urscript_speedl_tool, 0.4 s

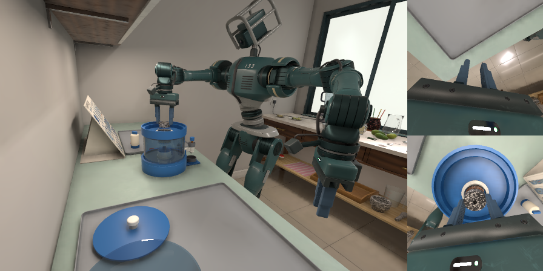R -157 191 828, 0 100 -1, -98 0 18, 46. L 271 255 368, 0 100 0, 31 0 95, 25. Base. Camera 407, 2 28 96, 100 -6 0

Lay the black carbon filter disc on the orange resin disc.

speedl(in_tool([0.000, 0.000, 0.010, 0.00, 0.00, 0.00]), a=5) # right
rq_move(169) # right
speedl(in_tool([0.000, 0.000, 0.000, 0.00, 0.00, 0.00]), a=5) # left
rq_move(196) # left
set_base([0.000, 0.000, 0.000])
